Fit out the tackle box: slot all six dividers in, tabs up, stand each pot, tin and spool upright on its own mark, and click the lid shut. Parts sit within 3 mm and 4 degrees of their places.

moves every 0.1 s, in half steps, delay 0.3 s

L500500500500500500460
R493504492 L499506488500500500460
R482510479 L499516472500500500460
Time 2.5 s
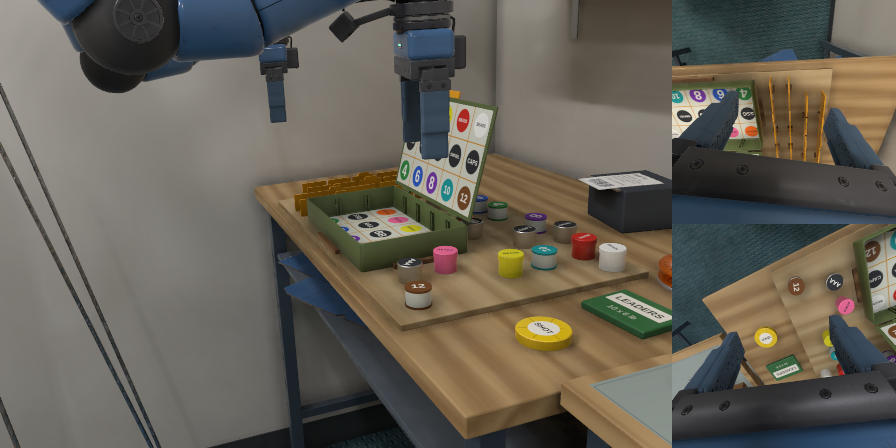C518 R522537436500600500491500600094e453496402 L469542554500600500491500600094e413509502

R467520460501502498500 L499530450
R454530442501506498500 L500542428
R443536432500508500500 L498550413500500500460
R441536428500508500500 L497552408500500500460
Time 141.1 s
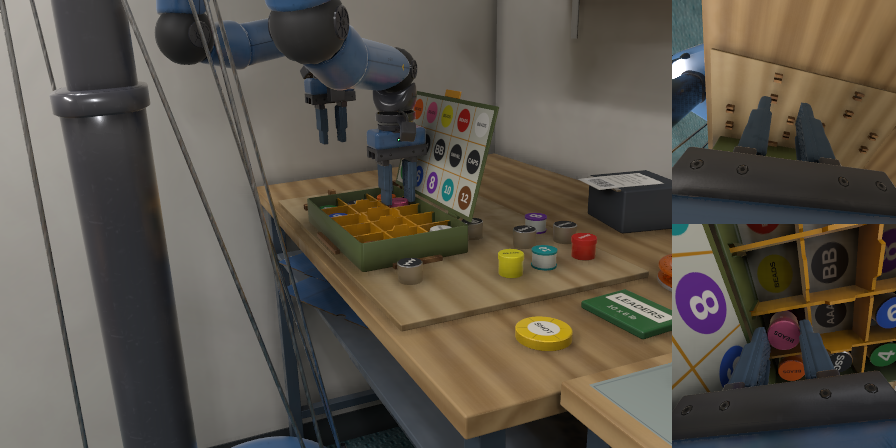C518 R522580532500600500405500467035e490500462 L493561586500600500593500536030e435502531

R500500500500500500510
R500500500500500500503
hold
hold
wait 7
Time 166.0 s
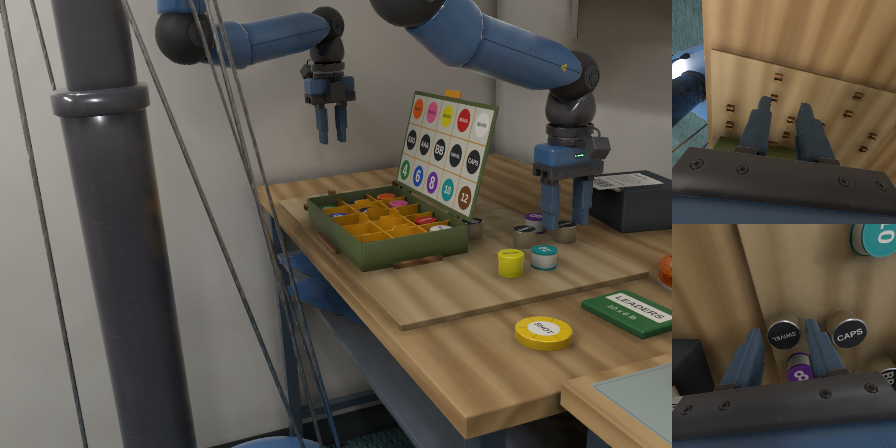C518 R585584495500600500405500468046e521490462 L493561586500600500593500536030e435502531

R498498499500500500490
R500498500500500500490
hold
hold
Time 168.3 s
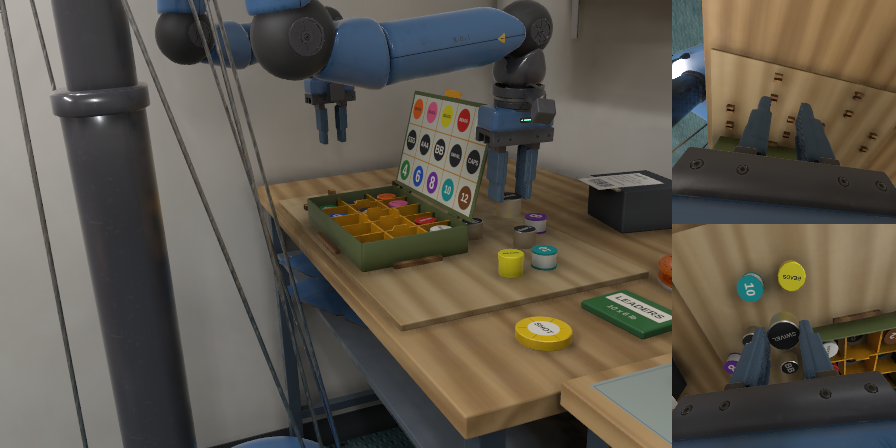C518 R555565475495600505405497470034e484503442 L493561586500600500593500536030e435502531

R424504562495498502500
R429506571495498502500
R432504573495496502500
R443508565
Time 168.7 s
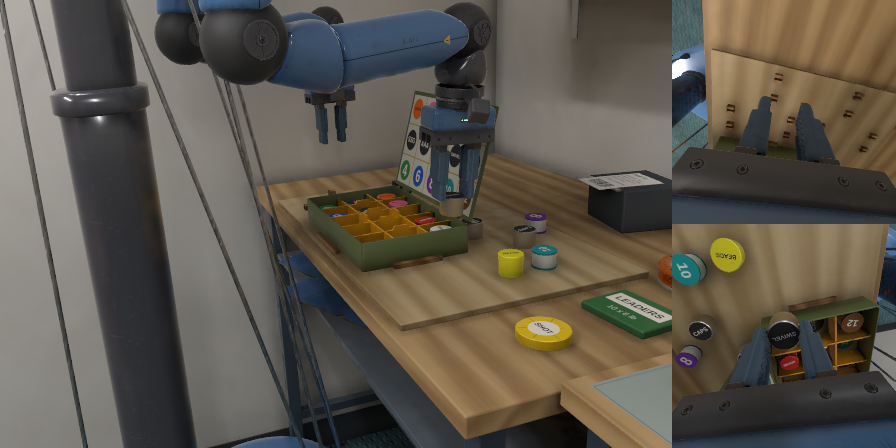C518 R538564479493600504405495470034e473503435 L493561586500600500593500536030e435502531

R457516552497498501500
R473524533
R488532519
R495534509
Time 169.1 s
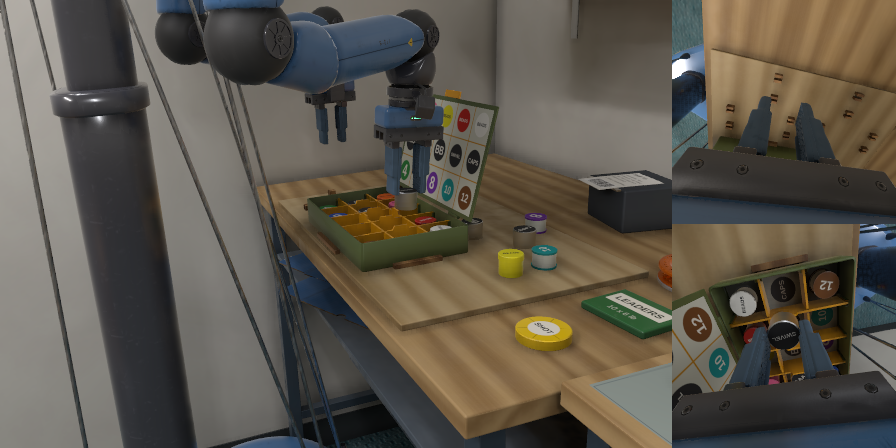C518 R521566495493600499406493468034e475503434 L493561586500600500593500536030e435502531

R498530504
R500518500
hold
hold
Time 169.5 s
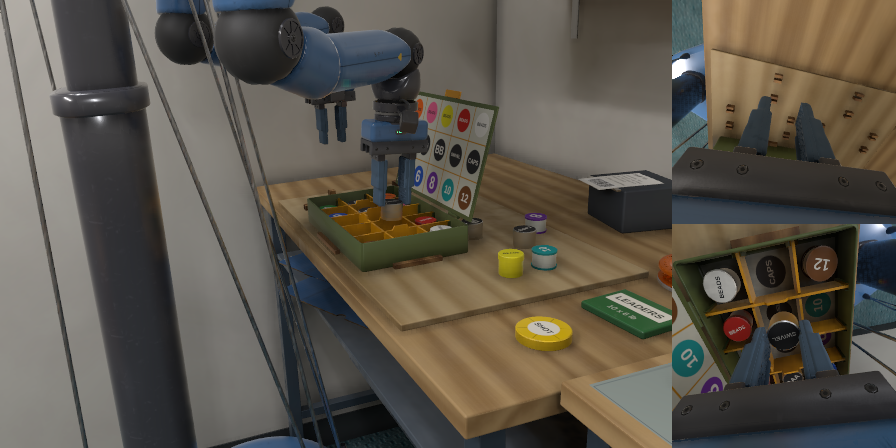C518 R517572500493600498406492467034e477503436 L493561586500600500593500536030e435502531

hold
R500514500
R500526500
R500524500
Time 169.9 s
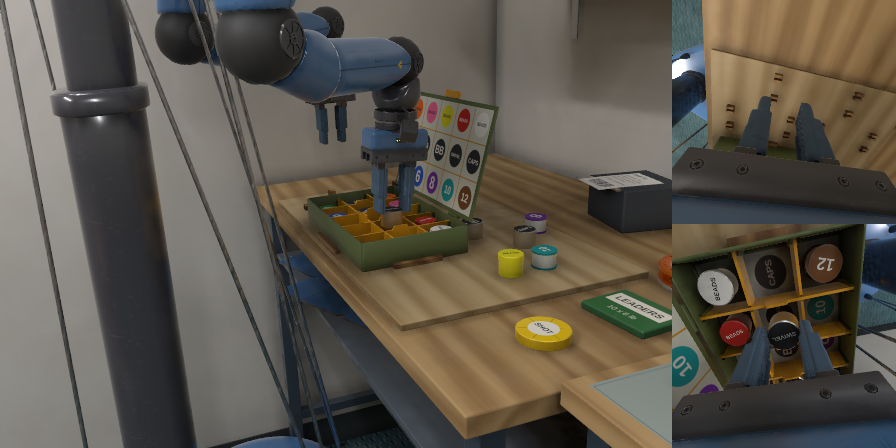C518 R517575500493600498406493467034e477503436 L493561586500600500593500536030e435502531

R502518501500500500500
R504510502
R505502503
R504502502502500496500
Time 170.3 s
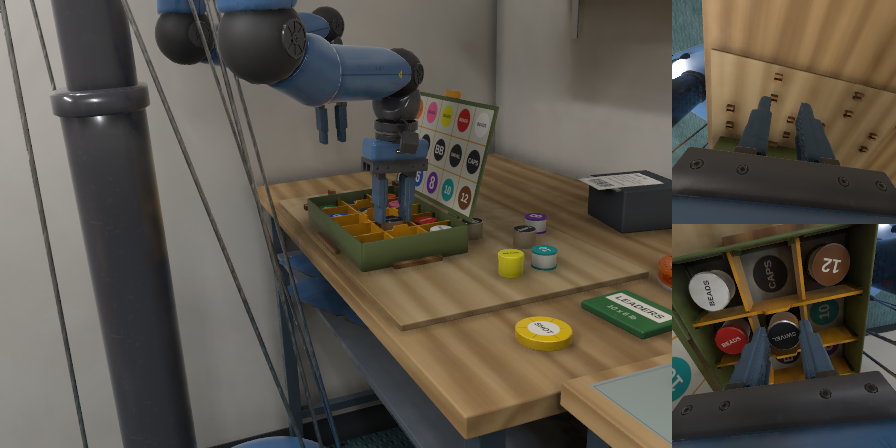C518 R517579500493600498406492467034e478503437 L493561586500600500593500536030e435502531

R500504500501500494509
R500504500503500490500
R498504499503500490500
R498502499503500495500
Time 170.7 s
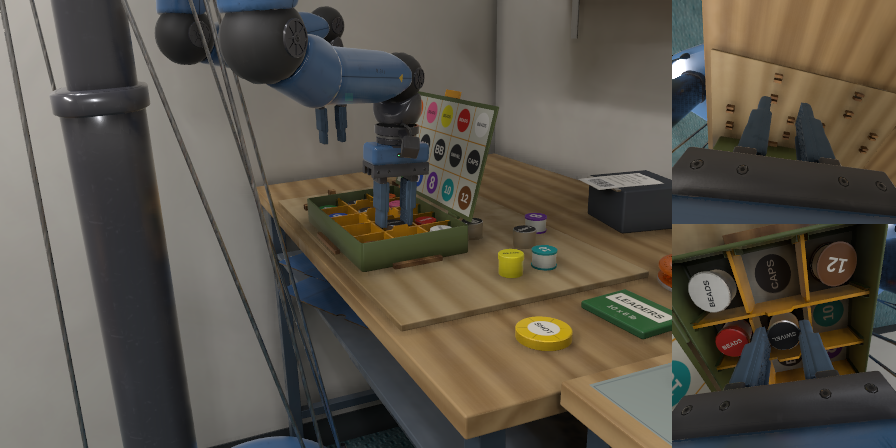C518 R517581501494600498406494467034e478503437 L493561586500600500593500536030e435502531

hold
hold
hold
hold
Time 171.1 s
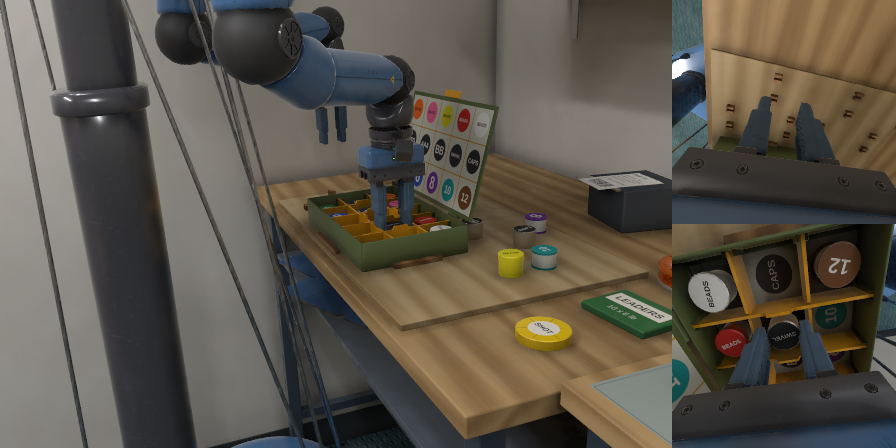C518 R517581501500600500405500468035e477503435 L493561586500600500593500536030e435502531

R500498500500500500510
R500498500500500500506
hold
hold
hold
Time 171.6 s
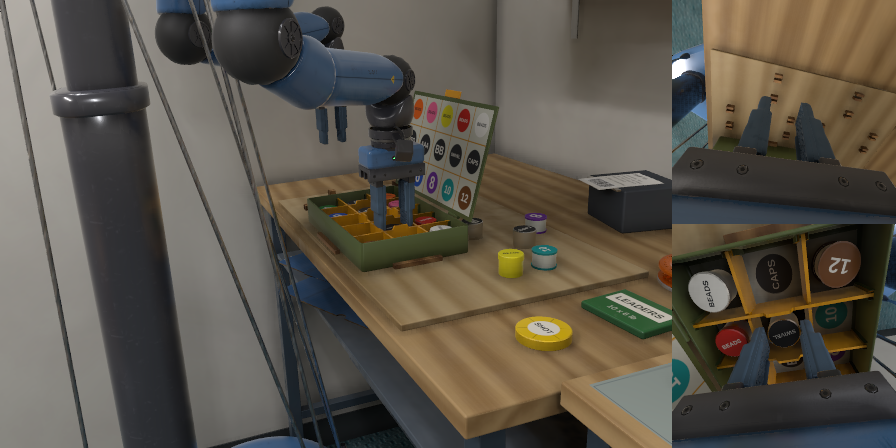C518 R517581501500600500405500468036e477503435 L493561586500600500593500536030e435502531

hold
hold
R500500500500500500493
hold
hold
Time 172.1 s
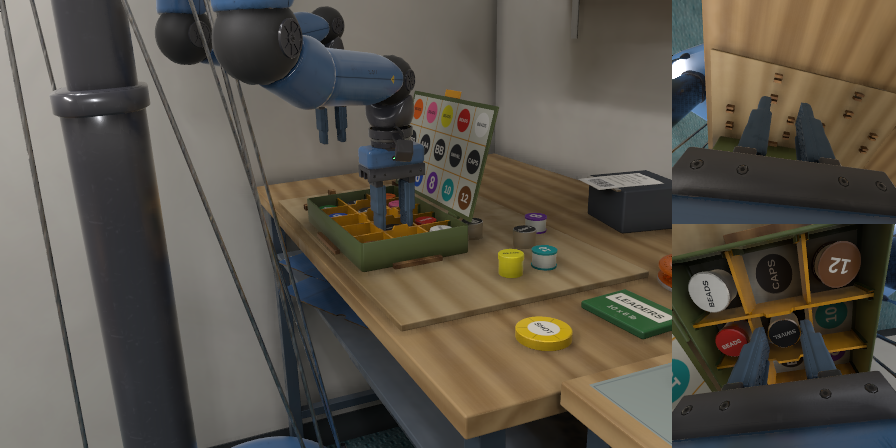C518 R517581501500600500405500468037e477503435 L493561586500600500593500536030e435502531

hold
R500490500
R498472499
R502462496
R507462490
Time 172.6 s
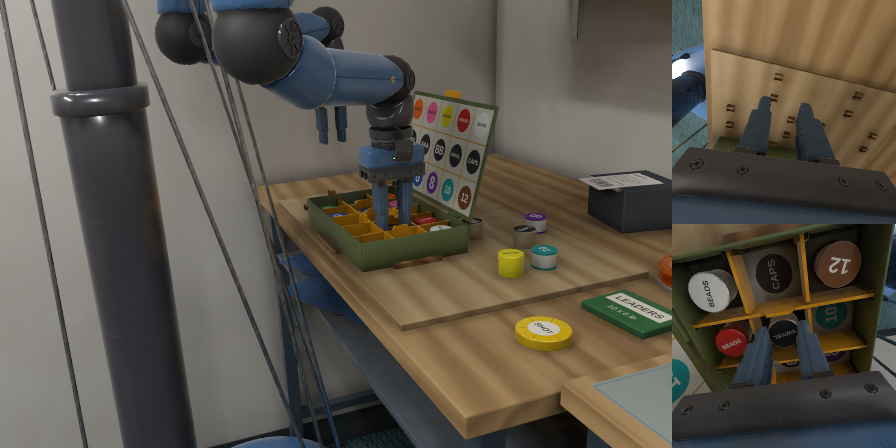C518 R517581501500600500405500468030e477503435 L493561586500600500593500536030e435502531

R517470477
R532482460
R547490446
R557494431
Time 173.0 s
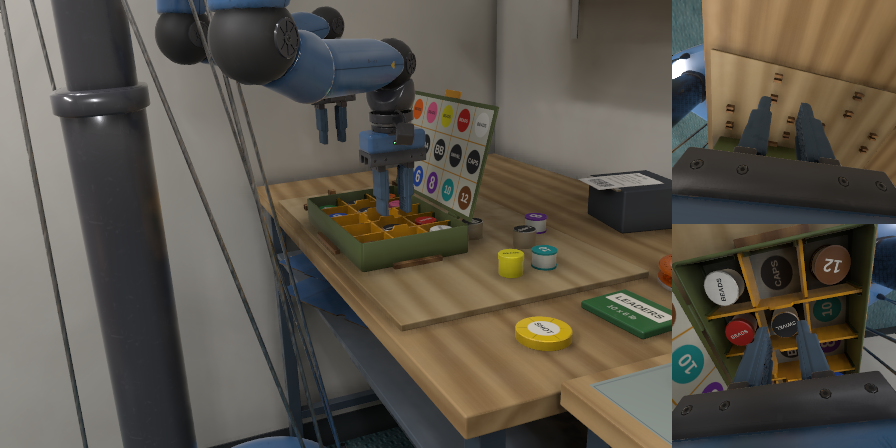C518 R518574500500600500405500468030e476503433 L493561586500600500593500536030e435502531

R564496423498500499516
R570496424
R577498432
R582504439
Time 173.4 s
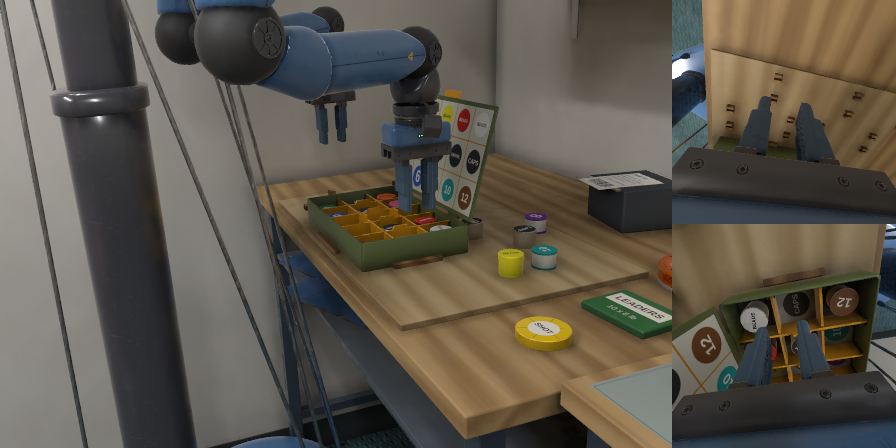C518 R528571488499600501405499468030e472502432 L493561586500600500593500536030e435502531

R582506448
R575504456
R558508467
R535514478
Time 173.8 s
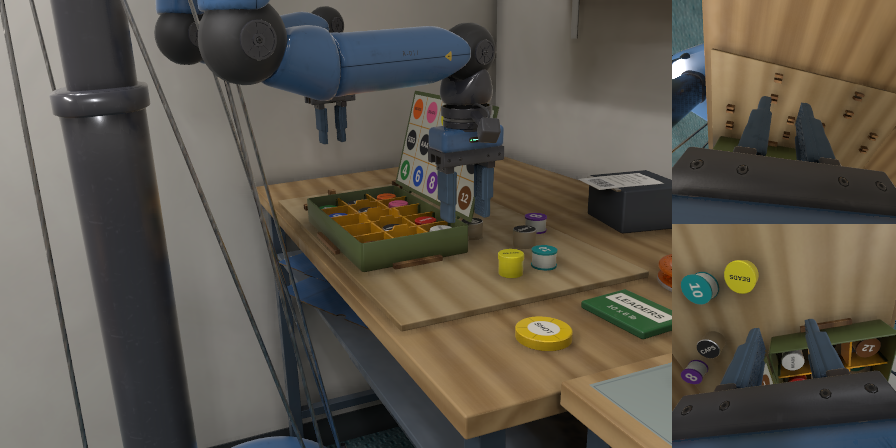C518 R544571473499600500405499468046e474503437 L493561586500600500593500536030e435502531

R516520486
R504526493
R497522496
hold
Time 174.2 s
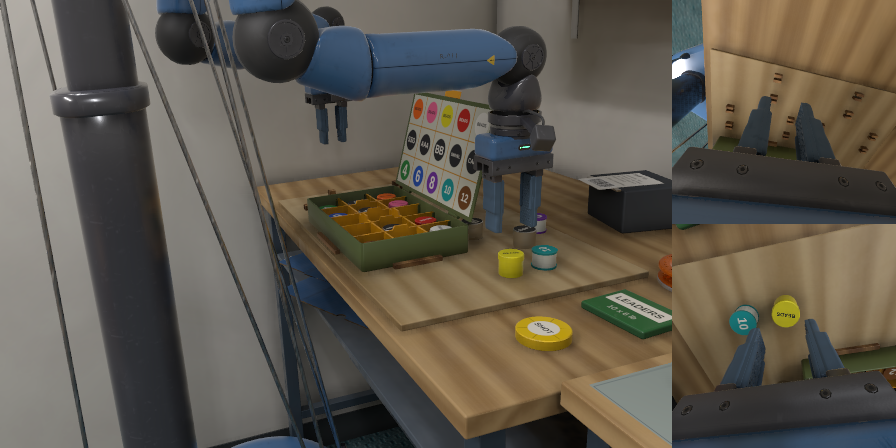C518 R557573466499600500405499468046e482503441 L493561586500600500593500536030e435502531

hold
hold
R498510499
R495520497
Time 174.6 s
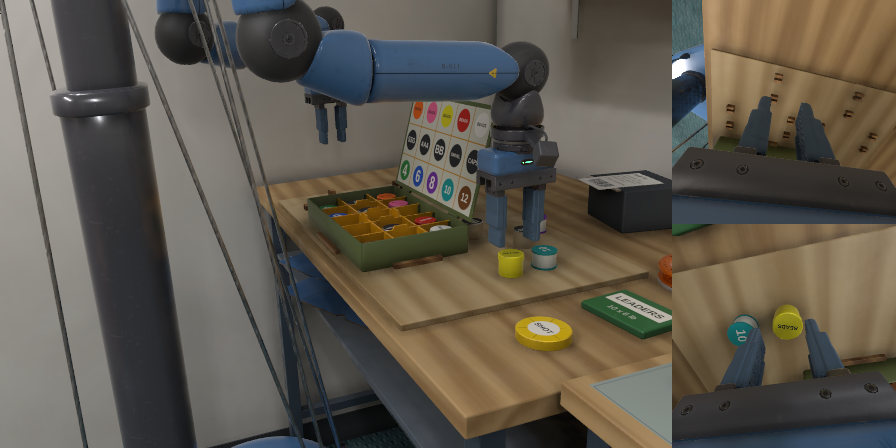C518 R557578464500600500405500468046e482503441 L493561586500600500593500536030e435502531

R495522497
R495518497
R496510498
hold
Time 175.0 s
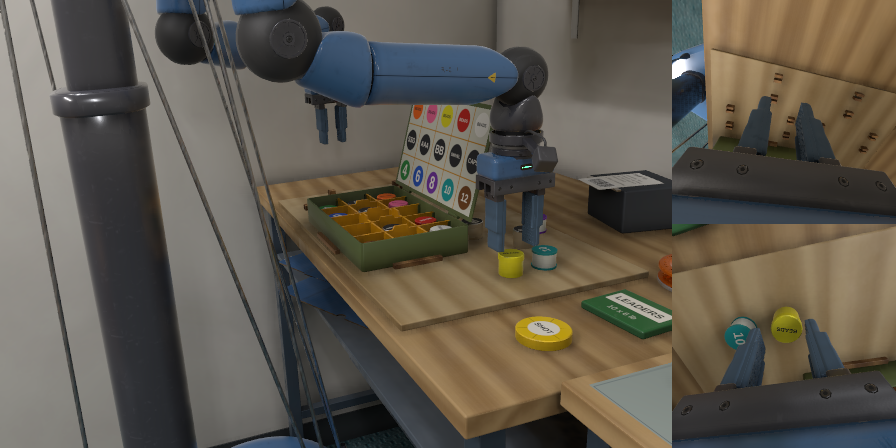C518 R556580464500600500405500468046e482503441 L493561586500600500593500536030e435502531

R500500500
R500500500500502500460
R500500500500502500460
R500500500500500500460
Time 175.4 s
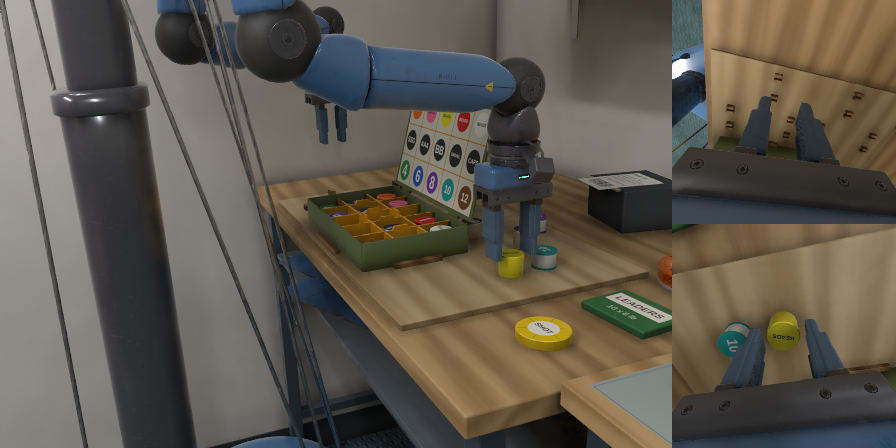C518 R556582464500600500405500468046e482503441 L493561586500600500593500536030e435502531

hold
R500498500500500500490
R500498500500500500490
R500500500500500500490
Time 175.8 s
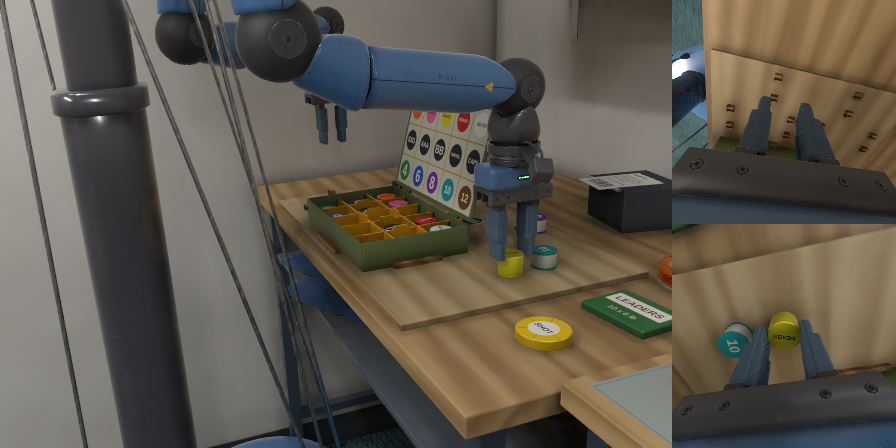C518 R556583464500600500405500468034e482503441 L493561586500600500593500536030e435502531

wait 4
R504480502
R506460506
R499452511
R485452515
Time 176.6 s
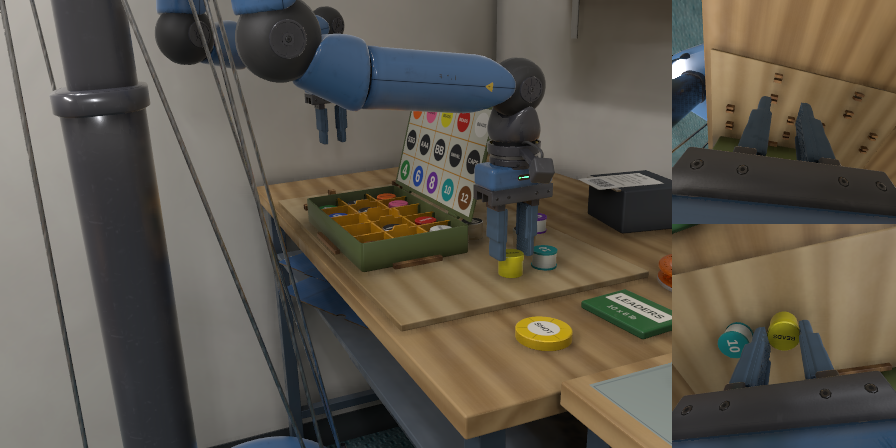C518 R556582464500600500405500468034e482503441 L493561586500600500593500536030e435502531

R460454524
R439456538
R433466555
R435476567502500501500
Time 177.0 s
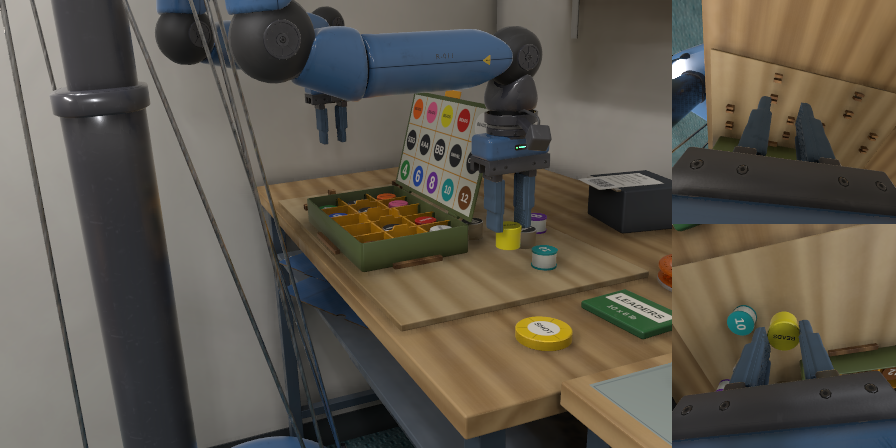C518 R554571467500600500405500468034e480503440 L493561586500600500593500536030e435502531

R444488581
R453496593
R460502601
R467502605
